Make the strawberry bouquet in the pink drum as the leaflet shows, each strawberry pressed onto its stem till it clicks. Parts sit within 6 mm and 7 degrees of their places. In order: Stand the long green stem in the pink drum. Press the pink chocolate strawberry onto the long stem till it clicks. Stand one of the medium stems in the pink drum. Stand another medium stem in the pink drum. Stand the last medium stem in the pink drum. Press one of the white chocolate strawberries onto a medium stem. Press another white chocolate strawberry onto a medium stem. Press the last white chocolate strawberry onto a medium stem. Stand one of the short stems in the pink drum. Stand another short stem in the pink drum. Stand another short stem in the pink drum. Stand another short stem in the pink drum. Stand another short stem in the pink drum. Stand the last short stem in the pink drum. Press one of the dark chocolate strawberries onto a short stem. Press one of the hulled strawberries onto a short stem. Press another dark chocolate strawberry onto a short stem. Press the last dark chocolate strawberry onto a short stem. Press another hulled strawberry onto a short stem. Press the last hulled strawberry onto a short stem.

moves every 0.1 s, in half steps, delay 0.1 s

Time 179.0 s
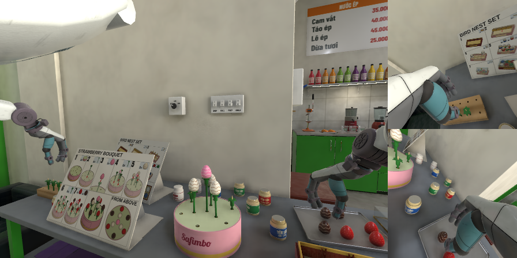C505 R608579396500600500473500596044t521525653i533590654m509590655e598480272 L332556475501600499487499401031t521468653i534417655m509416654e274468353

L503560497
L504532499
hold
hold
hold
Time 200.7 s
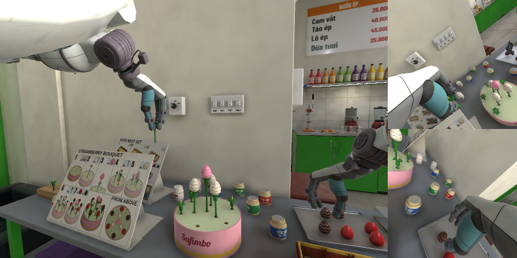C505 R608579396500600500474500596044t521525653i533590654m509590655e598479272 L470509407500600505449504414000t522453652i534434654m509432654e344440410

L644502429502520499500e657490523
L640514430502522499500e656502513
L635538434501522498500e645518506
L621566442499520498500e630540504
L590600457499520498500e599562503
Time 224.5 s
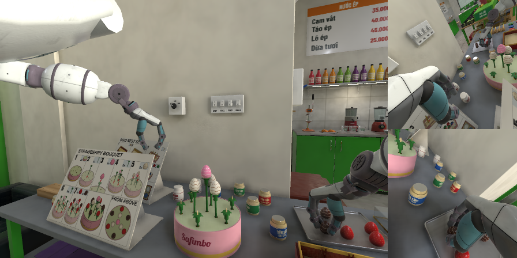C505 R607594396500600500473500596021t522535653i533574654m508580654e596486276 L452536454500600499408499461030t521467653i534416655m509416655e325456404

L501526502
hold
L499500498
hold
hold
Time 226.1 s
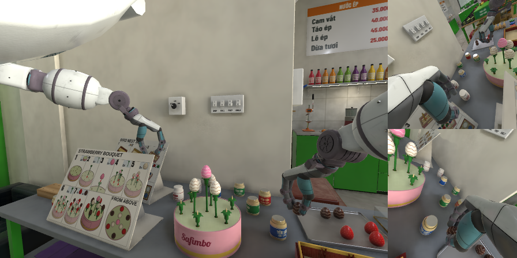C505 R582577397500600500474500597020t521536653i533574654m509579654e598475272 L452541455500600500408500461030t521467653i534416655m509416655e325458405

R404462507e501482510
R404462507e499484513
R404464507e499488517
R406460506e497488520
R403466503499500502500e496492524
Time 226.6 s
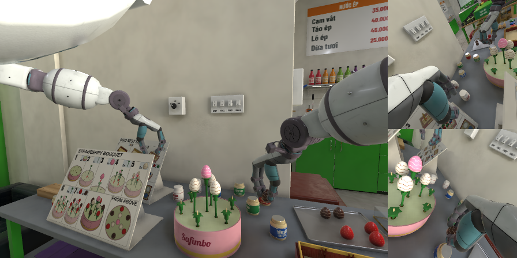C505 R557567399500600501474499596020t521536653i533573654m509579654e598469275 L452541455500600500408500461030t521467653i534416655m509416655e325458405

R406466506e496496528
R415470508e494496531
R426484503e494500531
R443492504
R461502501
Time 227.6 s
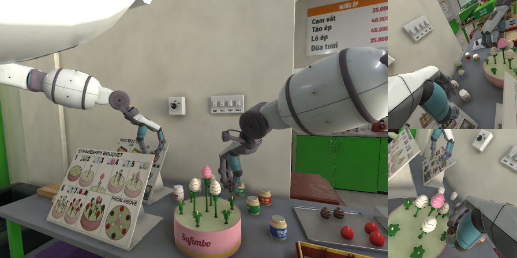C505 R531560401500600500474500597020t521536653i534574654m508579654e596469285 L452541455499600500408500461030t521467653i534416655m509416655e325458405

R498504499
R495508497
R496510499
R498510501
R500510500
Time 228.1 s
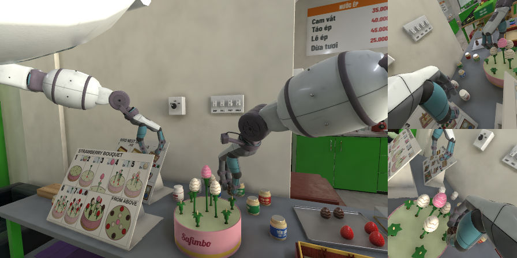C505 R531562401500600500474500596020t521536653i534574654m508579654e596470285 L452541455499600500408499461030t521467653i534416655m509416655e325458405

R500510500
R500510500
R500510500
R502510499
R500510500
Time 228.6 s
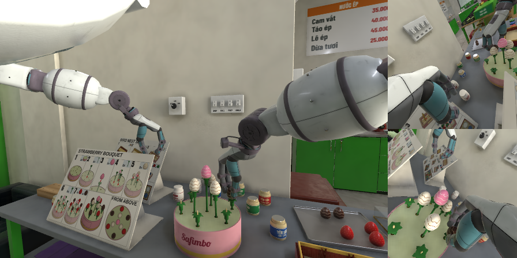C505 R531564401500600500474500596020t521536653i534574654m508579654e596471286 L452541455499600500408499461030t521467653i534416655m509416655e325458405

R500510500
R500510500
R502512499t500512497i499497499m500492497
R502516499t500514497i499496499m500491497
R502518499t501515496i499495498m500490496
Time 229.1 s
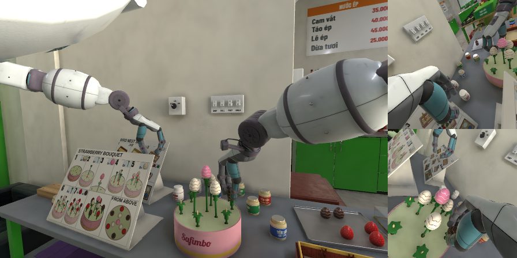C505 R530566401500600501474499596020t521536653i533573654m508579654e596472286 L452541455500600500408500461030t521467653i534416655m509416655e325458405

R502522499
R502500501500500500500
R502498499t501516496m500493498
hold
hold
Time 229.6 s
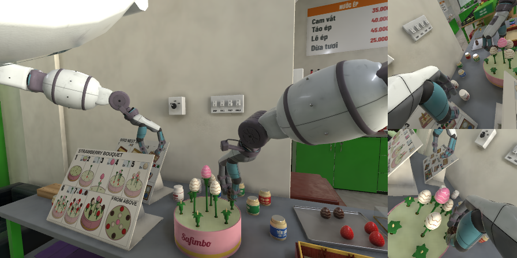C505 R531566401500600501474499596019t522536653i533573654m509579654e596473286 L452541455499600500408499461030t521467653i534416655m509416655e325458405

hold
hold
R499502498t501510497i499496499m500494498 L500502500
R502504499t500503500i500499500m500498500
Rt500499500i500501500m500501500
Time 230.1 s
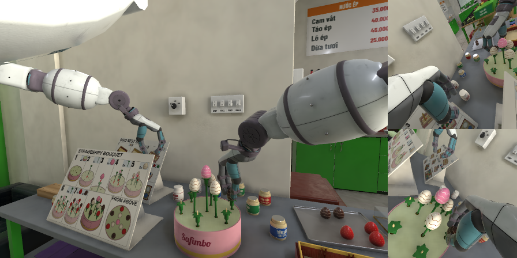C505 R530566401500600501474499596020t522536653i533573654m509579654e596473286 L452541455500600500408500461030t521467653i534416655m509416655e325458405

hold
R499504498498500501500i500501500m500501500
R500502500t500499500i500501500m500501500
R500492500t500497500i500504500m500503500
R500480500t500493500i500512500m500507500
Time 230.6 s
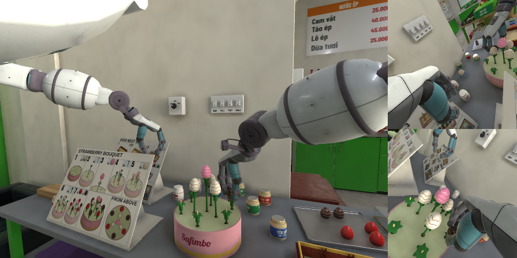C505 R531566401500600500474500596024t522534653i534575654m509582655e596473286 L452541455499600500408500461030t521467653i534416655m509416655e325458405

R500466500t500490500i500515501m500511500
R504460499t500494500m500507500
R522460498i500505500m500503500
R546464495i500501500e506472471
R574480491500500500500m500499500
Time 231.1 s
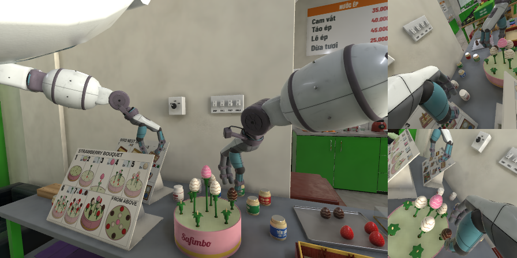C505 R534557400500600500474500596045t521525653i534590654m509591655e597469283 L452541455500600500408500461030t521467653i534416655m509416655e325458405

R592500488
R600518486
R601522488
R601524488e503502468
R599526488e502502472
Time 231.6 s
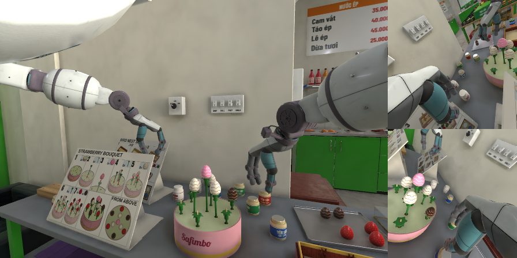C505 R558558397499600500473500596044t521525653i534590655m509590654e598468272 L452541455500600500408500461030t521467653i534416655m509416655e325458405

R599528488499500498500e502506477
R599530488e501512481
R599530488e500514485
R598530486499502498500e501516487
R598530486e500516492
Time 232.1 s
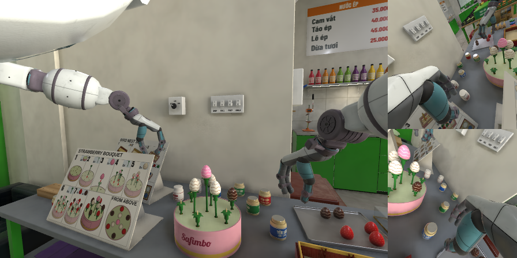C505 R586566393499600500473500596044t521525653i534590655m509590654e599471265 L452541455500600500408500461030t521467653i534416655m509416655e325458405

R596532487e499518496
R597530489e499520502
R596536487e498522507
R588536487e499524511
R578532490e498522513
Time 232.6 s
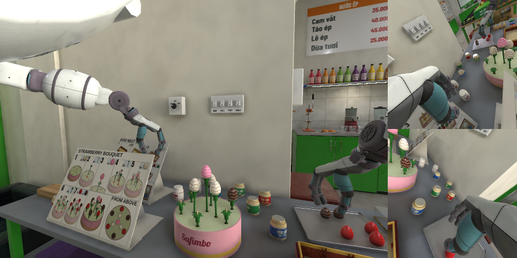C505 R609574390499600500473500596044t521525653i534590655m509590654e599475266 L452541455499600500408499461030t521467653i534416655m509416655e325458405

R558534492
R540526495
R520520496
hold
hold
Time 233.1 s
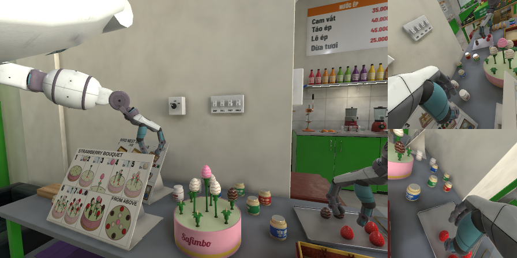C505 R620580388499600500473499596044t521525653i534590655m509590654e598480269 L452541455499600500408499461030t521467653i534416655m509416655e325458405

hold
R498516499
R496534499
R496548499
R498550499
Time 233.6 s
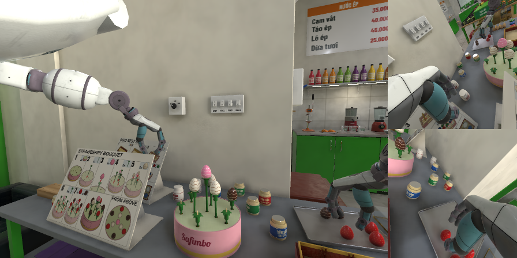C505 R620585388500600500473500596044t521525653i534590655m509590654e598482269 L452541455499600500408500461030t521467653i534416655m509416655e325458405

R500544500
R498534501t500502500i500498500m500498500e496512514
R500520500t500505500i500495500m500495500
R500508500t500505500i500495500
R499506498t500505500i500495500m500495500
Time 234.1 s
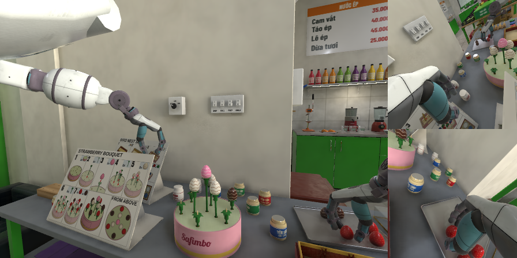C505 R620593389500600501473499596038t521528653i534587655m509587655e596486273 L452541455500600500408500461030t521467653i534416655m509416655e325457405

Rt500504500i500495500m500495500
Rt500504500i500495500m500495500
Rt500504500i500495500m500495500
Rt500504500i500495500m500495500
Rt500499500i500495500m500500499
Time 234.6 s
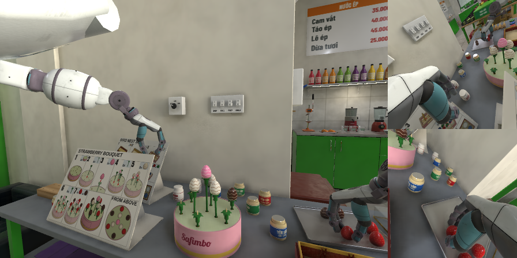C505 R620594388500600500473500596027t522533653i534580655m509581655e596487273 L452541455499600500408500461030t521467653i534416655m509416655e325457405

Ri500497500
Rt500507498i499498499m500496498
Rt501515496i499496498m500493498
Rt501512498i499497499m500495499
R500498500t501513498i499496499m500494499
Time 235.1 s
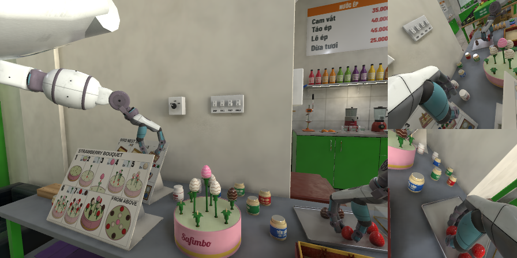C505 R620594388500600500473500596023t522534653i533577654m509580654e596487273 L452541455499600500408499461030t521467653i534416655m509416655e325458405

R500488500t501511498i499495499
R496474501
R475460507500494500500
R450452514500488500500
R425450522500482500500
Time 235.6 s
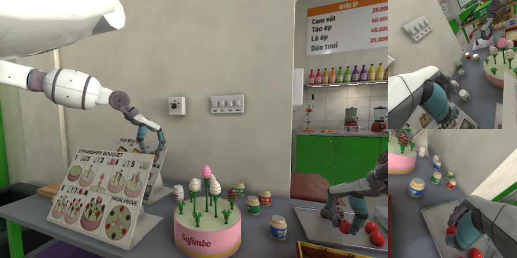C505 R616588389500600501471499596022t522535653i533577655m509579655e597484271 L452541455499600500408500461030t521467653i534416655m509416655e325457405

R410450528500480500500t500512497i500494498m499493497e504474507
R402454528498478501500e503474516
R400454529498476501500t500513497e501478518
R398454529501476502500t501515496i499494498m500492497e498484523
R398458529501478502500t501516496m500491497e498486528
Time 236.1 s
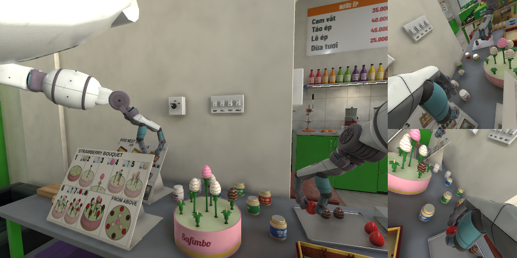C505 R592575396501600500453500588021t522536653i534576654m508579654e598478273 L452541455500600500408500461030t521467653i534416655m509416655e325458405

R398456529499478502500t501514496i499495499m500492497e497486532
R398460527498476501500t501515496m500491497e496488537
R399458531501476502500t500513496m500492497e495488539
R401456531501478502500t500511497i499496499m500493497
R398458529498478501500
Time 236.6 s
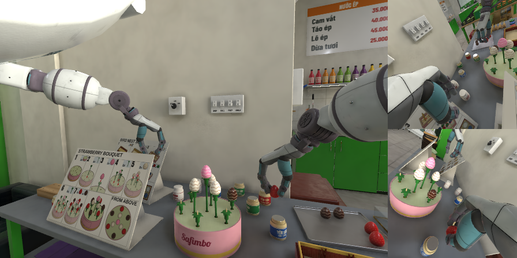C505 R565564404500600501436499576021t522536653i534576654m509579654e597474281 L452541455499600500408499461030t521467653i534416655m509416655e325458405

R398460527500478500500t500510498i499497499e488488551
R396460530501478502500e487486556
R398464529501476502500t500511497e484488559
R394474529498476501500t500511497e480494566
R396478530500478500500e476496567
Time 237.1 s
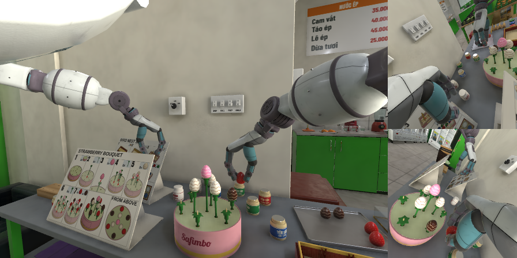C505 R538555411500600500421500561021t522536653i534576654m509579654e593471295 L452541455499600500408499461030t521467653i534416655m509416655e325458405

R405504525500480500500e475508564
R423528520501484502500e476518555
R454536513501490502500
R481536506
R494524500
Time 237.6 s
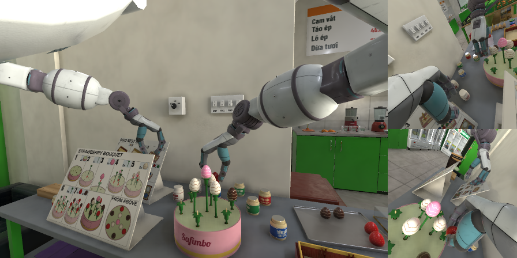C505 R519559417500600500413500549021t522536653i534576654m509579654e587474311 L452541455499600500408499461030t521467653i534416655m509416655e325458405

hold
hold
hold
R500502500
R500504500
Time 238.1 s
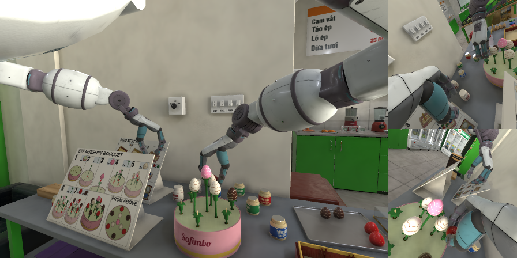C505 R519560417500600500413500549021t522536653i534576654m509579654e587475311 L452541455500600500408500461030t521467653i534416655m509416655e325458405

R500506500
R500508500
R500510500
R500512500
R500512500
